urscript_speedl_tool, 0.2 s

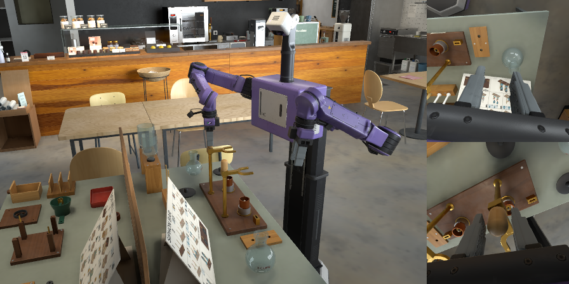R -28 624 1635, 1 100 0, -2 0 100, 40. L 278 528 1192, -15 99 -1, 4 0 -100, 40. Base. Camera 917, -1 36 93, 100 2 0

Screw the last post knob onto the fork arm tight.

speedl(in_tool([0.002, 0.000, 0.000, 0.00, 0.00, -1.95]), a=5) # right
rq_move(145) # right
speedl(in_tool([0.000, 0.000, 0.000, 0.00, 0.00, 0.00]), a=5) # left
rq_move(147) # left
set_base([0.000, 0.000, 0.00])
